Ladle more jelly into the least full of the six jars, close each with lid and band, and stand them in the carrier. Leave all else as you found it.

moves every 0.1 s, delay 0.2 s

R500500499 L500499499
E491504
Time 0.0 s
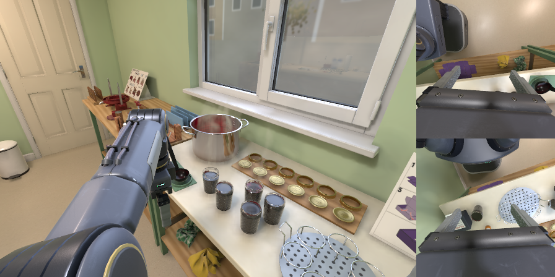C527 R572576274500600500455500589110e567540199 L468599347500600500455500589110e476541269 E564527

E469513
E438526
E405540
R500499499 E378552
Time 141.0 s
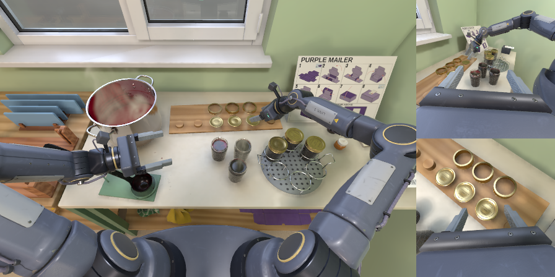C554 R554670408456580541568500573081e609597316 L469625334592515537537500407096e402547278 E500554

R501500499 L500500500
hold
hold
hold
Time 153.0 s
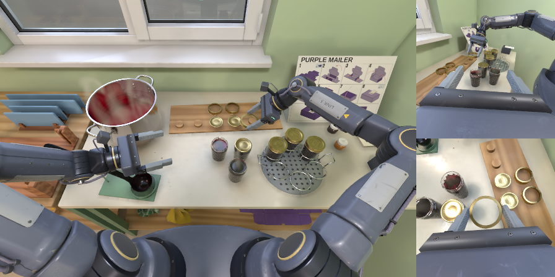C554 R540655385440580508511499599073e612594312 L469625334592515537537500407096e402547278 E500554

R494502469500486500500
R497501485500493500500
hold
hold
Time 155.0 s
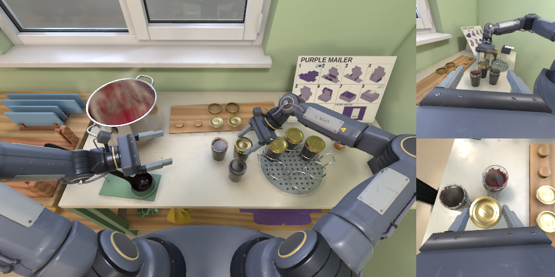C554 R533663362441579485475500597073e615600311 L469625334592515537537500407096e402547279 E500554

hold
hold
R501506501500513499500
R501507502500526499500
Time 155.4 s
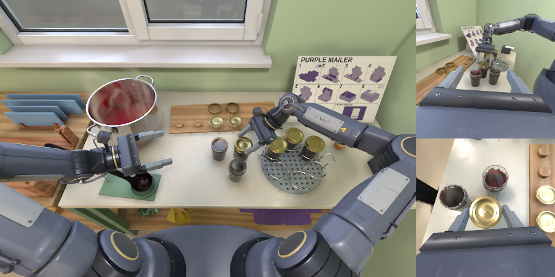C554 R533663362441579485475500597073e615600311 L469625334592515537537500407096e402547279 E500554

R501507502500534499500
R502507501500537499500
R502507501500539499500
R502508501499537498500e471437499
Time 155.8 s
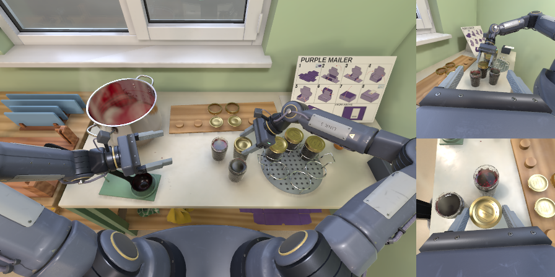C554 R533663362439579499499500600073e619594305 L469625334592515537537500407096e402547279 E500554

R503508500499530498500 L500500500
R503508500499524498500
R503506500498519498500
R503502499498511498500
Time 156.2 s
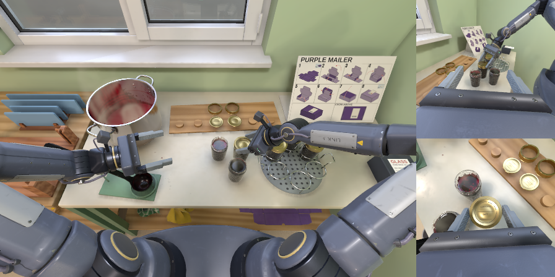C554 R533663363448578534554500584073e610571301 L469625334592515537538500407096e402547279 E500554

R503497499
R502493499e505499494
R501489499e510502492
R500486499501499501500e512503491
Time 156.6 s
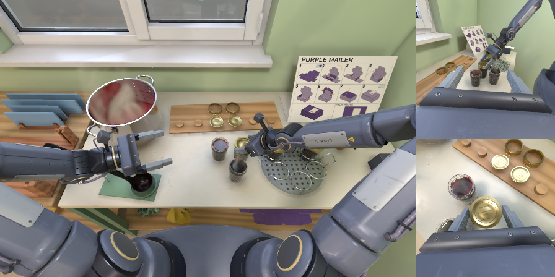C554 R534663362456579542568500573073e597558302 L469625334592515537538500407096e403547278 E500554

R499485499501496501500
R498478498500490500500
R497470496500483500500
R496458494501474501500
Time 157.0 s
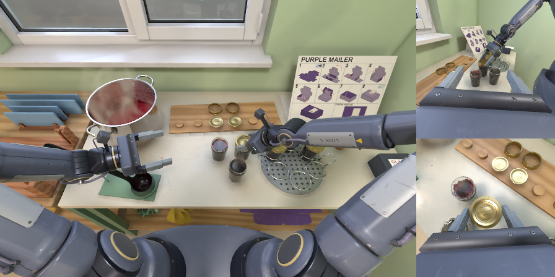C554 R534659362455580540566500575073e602560298 L469625334592515537537500407096e402547278 E500554

R493449492501466501500
R490444490501463501500
R486443487501462501500 L501500499
R480444482500460501500 L515499498
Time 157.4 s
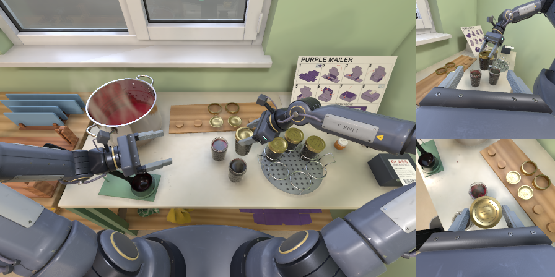C554 R532645360446580525542500591073e616573293 L469625334592515537537500407096e402547278 E500554

R475449478500460501500 L533499497
R468460474500461501500 L549499498
R462473471500463501500 L557499501
R463483472500468501500 L561499507
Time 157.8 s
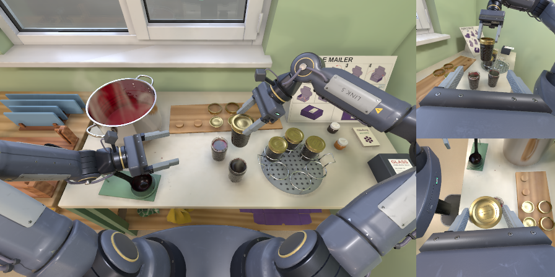C554 R524619353441580486478500598073e612579304 L476625334592515537537500407096e403547280 E500554

R470490476500475500500 L560500515500499500500
R483494485500485500500 L553500517
R494497494 L543499515
R500498498500499501500 L527499508500500500500
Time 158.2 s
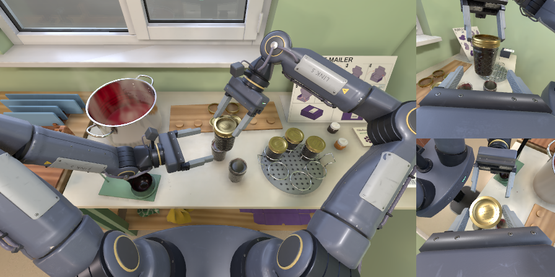C554 R512612343452580463439500579073e599580318 L498625337592515537537500407096e407553296 E500554

L511499503
hold
hold
hold
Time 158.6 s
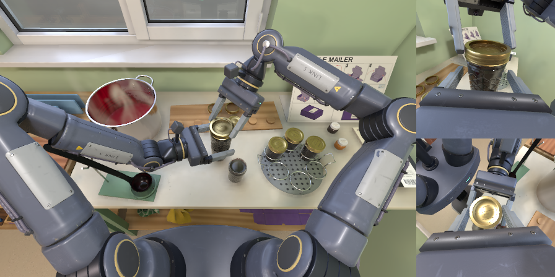C554 R509611340456579459432500573073e597580319 L514625342592515537538500407096e412556305 E500554

R500499499
hold
R499500499
hold
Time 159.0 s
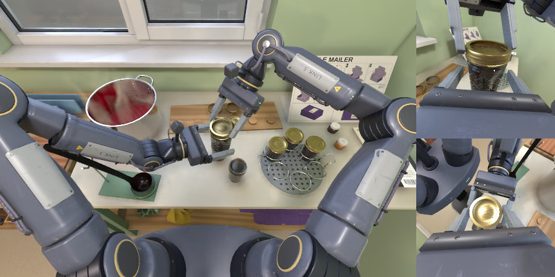C554 R509611340456579459432500573073e597580320 L513625342592515537538500407096e413556305 E500554

hold
hold
L500499498500500500460
L500499498500500500460
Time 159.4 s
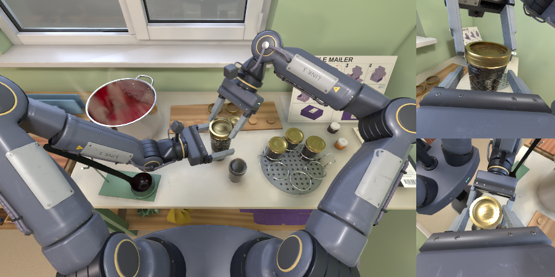C554 R508611340456579459432500573073e597581320 L513625342592515537538500407096e413556305 E500554

L500499499500500500460
hold
L500500499
L500500499500500500460
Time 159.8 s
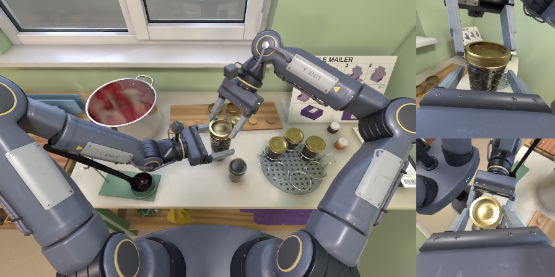C554 R508611340456579459432500573073e597581320 L513625342592515537538500407096e413556305 E500554

L500500499500500500460
L500499498500500500490
R500498499500506500500 L500499498500500500490
R500498500500520500500 L500499498500500500490
